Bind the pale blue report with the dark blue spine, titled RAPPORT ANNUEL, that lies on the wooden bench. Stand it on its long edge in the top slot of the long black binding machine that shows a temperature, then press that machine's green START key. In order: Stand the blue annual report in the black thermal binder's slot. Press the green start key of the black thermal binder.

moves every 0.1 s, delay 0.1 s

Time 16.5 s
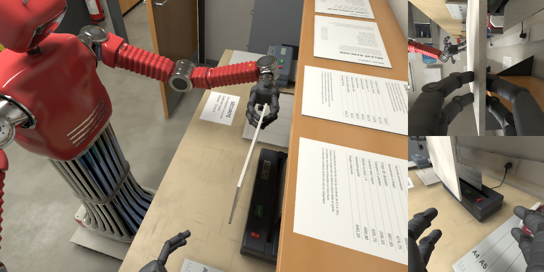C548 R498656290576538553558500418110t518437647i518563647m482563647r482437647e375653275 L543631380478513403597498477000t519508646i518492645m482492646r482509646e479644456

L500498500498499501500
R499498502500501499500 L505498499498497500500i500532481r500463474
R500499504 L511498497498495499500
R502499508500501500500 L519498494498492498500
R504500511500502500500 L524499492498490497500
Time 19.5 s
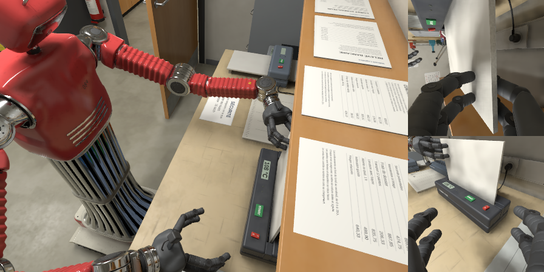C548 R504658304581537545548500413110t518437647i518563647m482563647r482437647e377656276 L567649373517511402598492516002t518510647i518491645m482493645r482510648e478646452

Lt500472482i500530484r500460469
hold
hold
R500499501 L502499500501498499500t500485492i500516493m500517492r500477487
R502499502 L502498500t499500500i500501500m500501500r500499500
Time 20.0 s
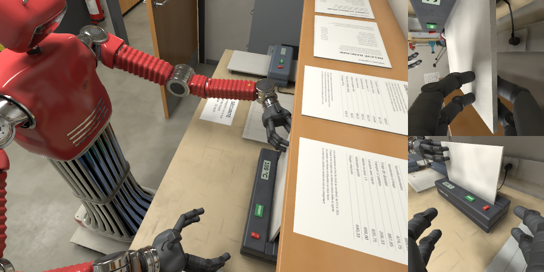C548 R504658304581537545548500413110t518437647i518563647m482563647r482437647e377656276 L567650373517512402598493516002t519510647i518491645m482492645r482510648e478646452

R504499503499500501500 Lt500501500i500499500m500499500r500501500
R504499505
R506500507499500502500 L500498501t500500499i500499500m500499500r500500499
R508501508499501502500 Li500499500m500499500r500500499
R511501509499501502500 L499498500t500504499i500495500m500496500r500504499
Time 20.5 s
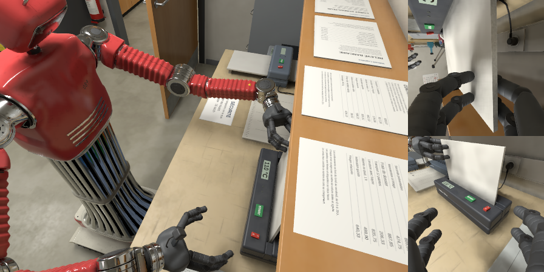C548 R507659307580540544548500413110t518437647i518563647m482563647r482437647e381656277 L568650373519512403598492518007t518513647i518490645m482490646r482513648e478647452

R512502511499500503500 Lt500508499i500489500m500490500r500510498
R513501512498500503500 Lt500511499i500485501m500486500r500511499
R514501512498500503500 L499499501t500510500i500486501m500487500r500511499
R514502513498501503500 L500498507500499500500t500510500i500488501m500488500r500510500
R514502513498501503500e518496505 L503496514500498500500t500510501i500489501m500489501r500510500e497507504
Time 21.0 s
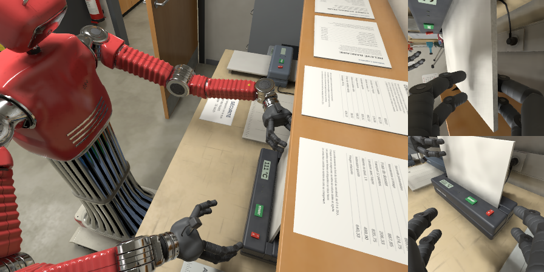C548 R515661312578545543548500412110t518437647i518563647m482563647r482437647e391656281 L568650373519512403598492518034t518525646i518474646m482476646r482524646e477648453

R514502513498501503500 L505495523500497500500t500507500i500493500
R514501513498500504500 L506493530499496500500i500497500
R513502513498500504500 L507494534499496499500
R514501513498500503500 L505492533500496499500
R512501511498501503500 L494490528500496499500
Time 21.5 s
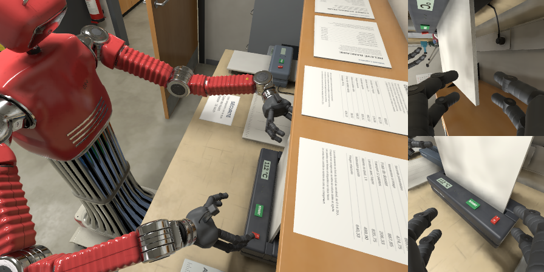C548 R522663319575552541548500412110t518437647i518563647m482563647r482437647e401654285 L571648387526512404596492525051t518533646i518466646m482467647r482533646e476653460

R511500509499501502500 L482488523500495499500
R510501509499500502500 L473486522499495499500
R508500508499500502500 L467483522499495499500e478535520
R507500508499500502500 L464483522499495499500e477532520
R506500506499501501500 L462482522499496499500e478528520
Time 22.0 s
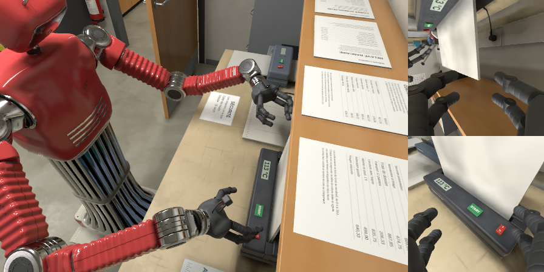C548 R528665324573556539547500412110t518437647i518563647m482563647r482437647e408653289 L560641400535511407594490534051t518533646i518466646m482467647r482533646e466671471

R505500505499501501500 L466484520499496499500e482522518
R503499503 L476488514e487514512
R501499501 L485492509500499500500
R500499501
hold
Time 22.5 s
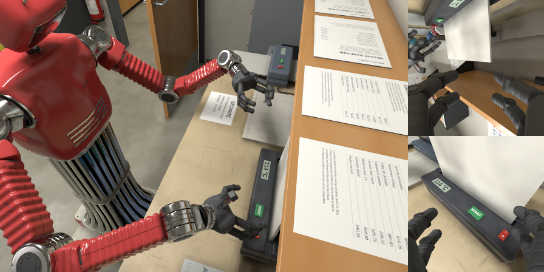C548 R530665326573557538546500411110t518437647i518563647m482563647r482437647e410653290 L548636407540511409591490539051t518533646i518466646m482467647r482533646e460678478

L499498500
hold
Rt500503501i500499501m500499500r500501500
Rt500525507i500491504m500495503r500505503
Rt500552507i500467508m500467508r500533508
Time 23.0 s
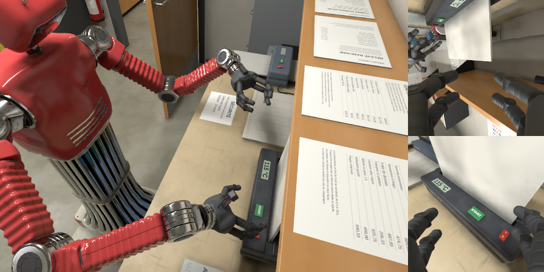C548 R530665326573557538546500411102t518443650i518561648m482562648r482438648e410653290 L547636407540511409592490539051t518533646i518466646m482467647r482533646e460678478

Rt500573497i500459509m500458509r500542509
R499498500t500579477i500461505m500459506r500541506
Rt500553478
Rt500529481i500488500m500488500r500512500
Rt499517488m500495499r500505499
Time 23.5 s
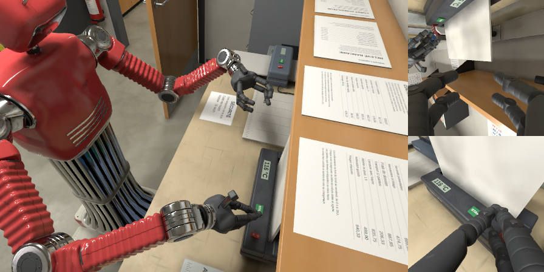C548 R530665326573557538546500411000t518523644i518533658m482517657r482483657e410653290 L547636407540511409592490539051t518533646i518466646m482467647r482533646e460678478

Rt497506495i500478493m500488493r500512493
Rt489493500i500473479m500491480r500509480
Rt485480503i500477461m500497461r500503461
Rt487481501i500483457m500501460r500499460
Rt493483502m500504473r500496473
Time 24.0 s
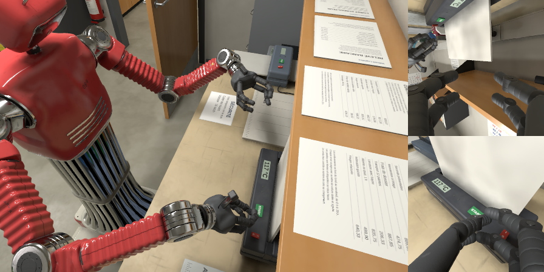C548 R530665326573557538546500411000t504507646i518509625m482507622r482493622e410653290 L547636407540511409592490539051t518533646i518466646m482467647r482533646e460678478

Rt496492500i500504485m500504487r500496487
Rr500499495
Rt499499500i500502497m500502497r500498497
Rt500501499
hold
Rt500501500
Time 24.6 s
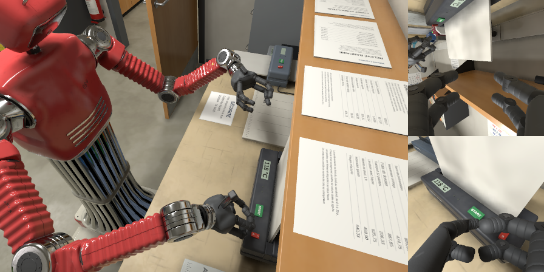C548 R530665326573557538546500411000t500499646i518512609m482511608r482489608e410653290 L547636407540511409592490539051t518533646i518466646m482467647r482533646e460678478

Rt500501501i500499499
hold
hold
hold
hold
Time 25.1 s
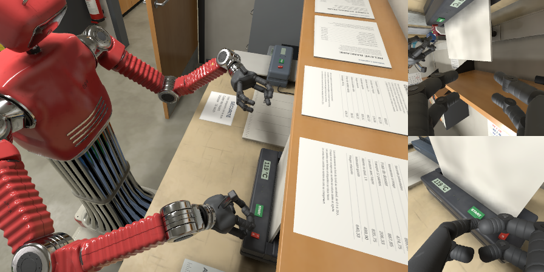C548 R530665326573557538546500411000t500500647i518511608m482511608r482489608e410653290 L547636407540511409592490539051t518533646i518466646m482467647r482533646e460678478

hold
hold
hold
hold
hold
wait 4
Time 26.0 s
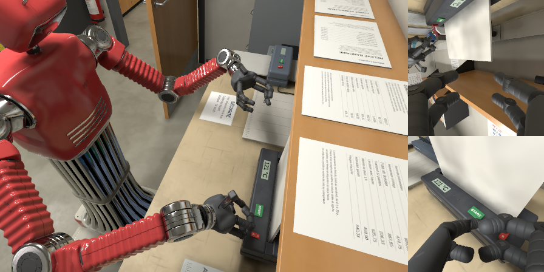C548 R530665326573557538546500411000t500500647i518511608m482511608r482489608e410653290 L547636407540511409592490539051t518533646i518466646m482467647r482533646e460678478

hold
hold
hold
hold
hold
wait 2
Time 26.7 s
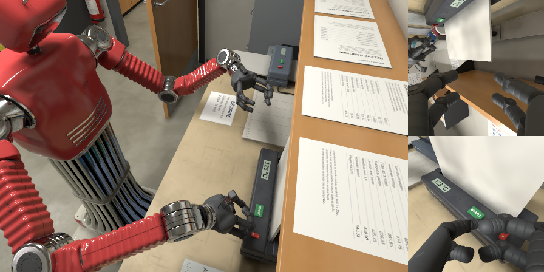C548 R530665326573557538546500411000t500500647i518511608m482511608r482489608e410653290 L547636407540511409592490539051t518533646i518466646m482467647r482533646e460678478

hold
hold
hold
hold
hold
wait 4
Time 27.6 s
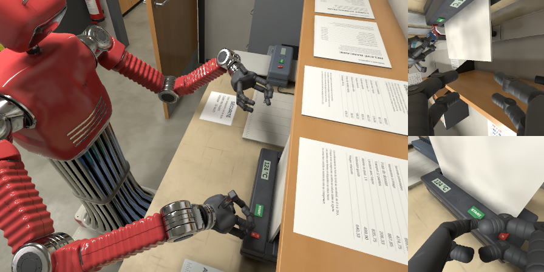C548 R530665326573557538546500411000t500500647i518511608m482511608r482489608e410653290 L547636407540511409592490539051t518533646i518466646m482467647r482533646e460678478

hold
hold
hold
hold
hold
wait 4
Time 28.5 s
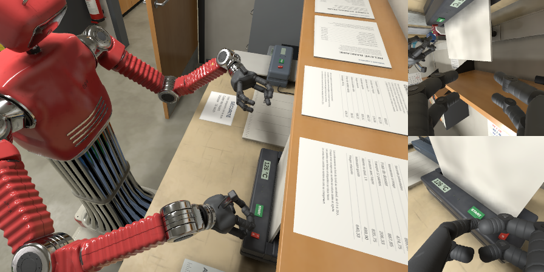C548 R530665326573557538546500411000t500500647i518511608m482511608r482489608e410653290 L547636407540511409592490539051t518533646i518466646m482467647r482533646e460678478

hold
hold
hold
hold
hold
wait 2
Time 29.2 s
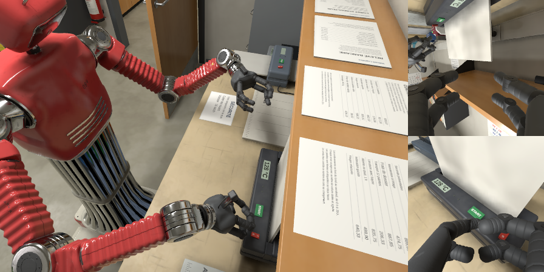C548 R530665326573557538546500411000t500500647i518511608m482511608r482489608e410653290 L547636407540511409592490539051t518533646i518466646m482467647r482533646e460678478

hold
hold
hold
hold
hold
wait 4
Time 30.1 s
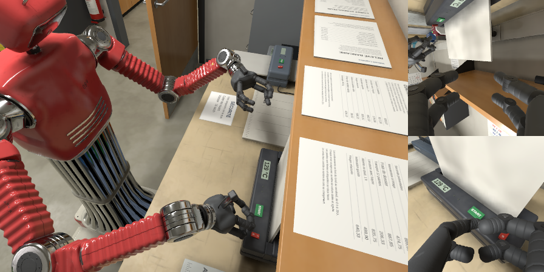C548 R530665326573557538546500411000t500500647i518511608m482511608r482489608e410653290 L547636407540511409592490539051t518533646i518466646m482467647r482533646e460678478

hold
hold
hold
hold
hold
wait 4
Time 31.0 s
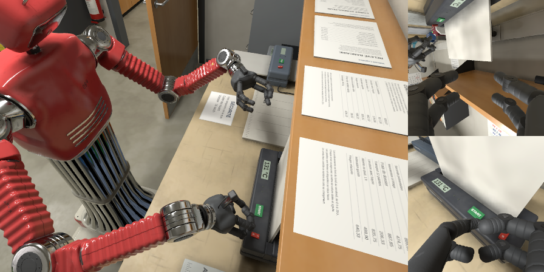C548 R530665326573557538546500411000t500500647i518511608m482511608r482489608e410653290 L547636407540511409592490539051t518533646i518466646m482467647r482533646e460678478

hold
hold
hold
hold
hold
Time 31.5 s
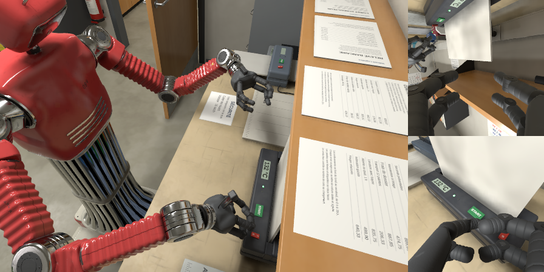C548 R530665326573557538546500411000t500500647i518511608m482511608r482489608e410653290 L547636407540511409592490539051t518533646i518466646m482467647r482533646e460678478

hold
hold
hold
hold
hold
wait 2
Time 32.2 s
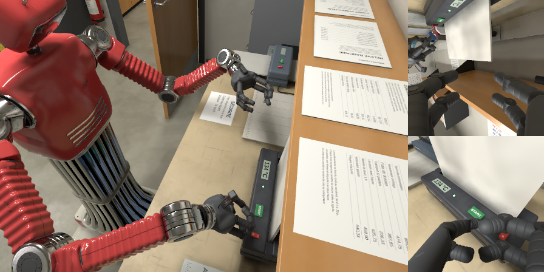C548 R530665326573557538546500411000t500500647i518511608m482511608r482489608e410653290 L547636407540511409592490539051t518533646i518466646m482467647r482533646e460678478

hold
R504502503
R511507506
R518513511
R523517513
R520516512
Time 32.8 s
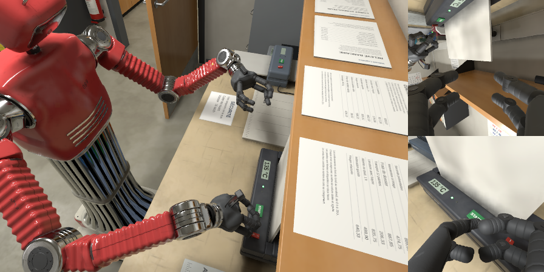C548 R538671330572557538547500412000t500500647i518511608m482511608r482489608e416654296 L547636407540511409592490539051t518533646i518466646m482467647r482533646e460678478

R515514508
R508512504
R504511503
R501510501
R500508501
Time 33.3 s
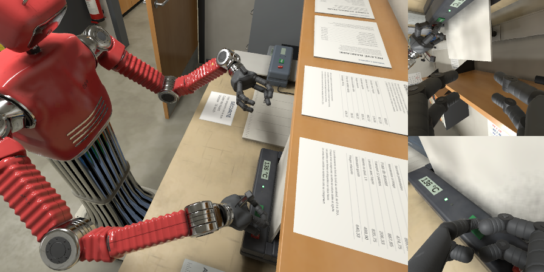C548 R543678332573557538546500411000t500500647i518511608m482511608r482489608e419656300 L547636407540511409592490539051t518533646i518466646m482467647r482533646e460678478

hold
hold
R498494500
R495486498
R487476494
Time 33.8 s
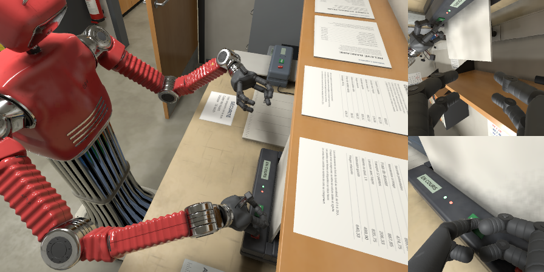C548 R542677332573557538546500411000t500501646i518511608m482511608r482489608e419656300 L548636407540511409592490539051t518533646i518466646m482467647r482533646e460678478

R479469489
R470471484e477491474
R463475482
R460478480
R461478481
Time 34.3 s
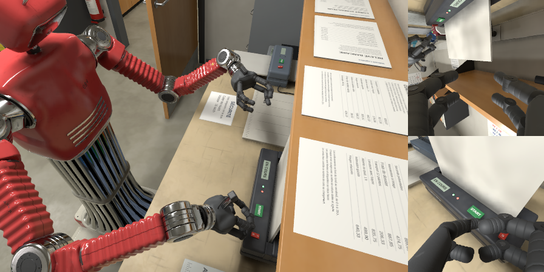C548 R526664324573557538546500411000t500501646i518511608m482511608r482489608e406653287 L547636407540511409592490539051t518533646i518466646m482467647r482533646e460678478

R462479481
R464480483
R474485487
R483489491
R492495497
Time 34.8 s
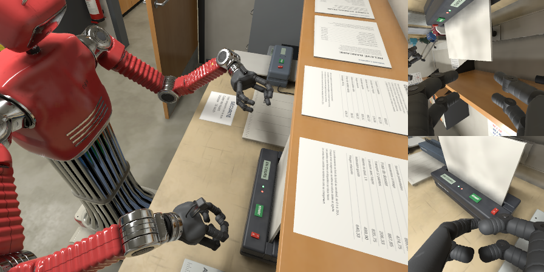C548 R511655316573557538546500411000t500501646i518511608m482511608r482489608e393649278 L547636407540511409592490539051t518533646i518466646m482467647r482533646e460678478

hold
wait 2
Rt501496502i500501504m500501504r500499504
R499499500t504479506i500509521m500510521r500491521
Rt509455507i500533537m500533537r500467537
Rt513444502i500550533m500550533r500450533
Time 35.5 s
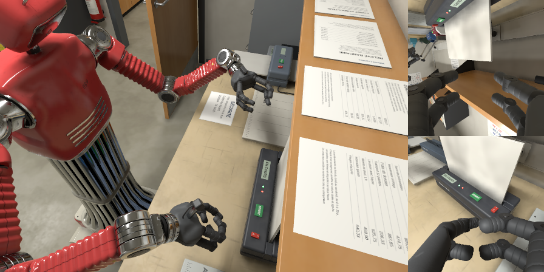C548 R511655315573557538547500411011t503488651i518515622m482516622r482484622e392649278 L547636407540511409592490539051t518533646i518466646m482467647r482533646e460678478

Rt513449495i500552517m500552517r500448517
Rm500533502
Rt505484494m500515498r500485498
Rt502494497i500505499
Rr500498499
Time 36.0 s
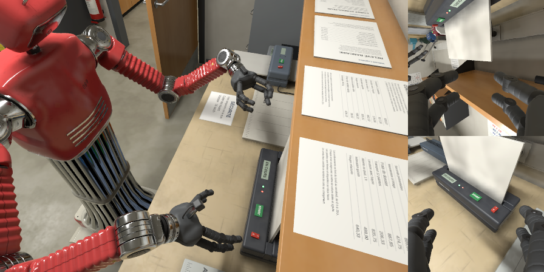C548 R511655315573557538547500411126t518428647i518573647m482573647r482427647e392649278 L547636407540511409592490539051t518533646i518466646m482467647r482533646e460678478

Rm500501500
hold
hold
hold
hold
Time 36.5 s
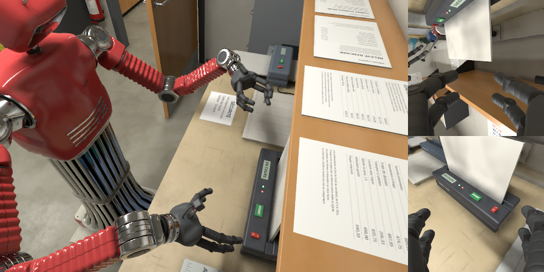C548 R511655315573557538547500411126t518426646i518574647m482574647r482426647e392649278 L547636407540511409592490539051t518533646i518466646m482467647r482533646e460678478

hold
hold
hold
hold
hold
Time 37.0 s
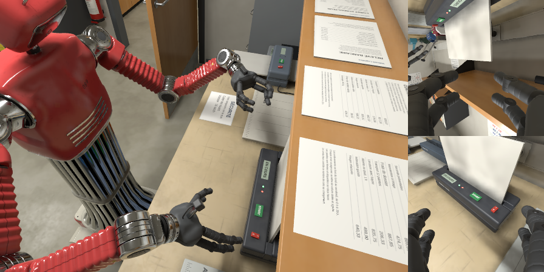C548 R511655315573557538547500411126t518426646i518574647m482574647r482426646e392649278 L547636407540511409592490539051t518533646i518466646m482467647r482533646e460678478

hold
hold
hold
hold
hold
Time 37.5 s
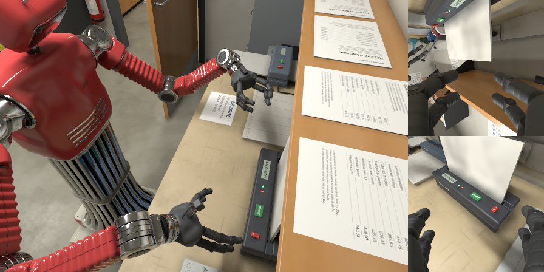C548 R511655315573557538547500411126t518426646i518574647m482574647r482426646e392649278 L547636407540511409592490539051t518533646i518466646m482467647r482533646e460678478

done
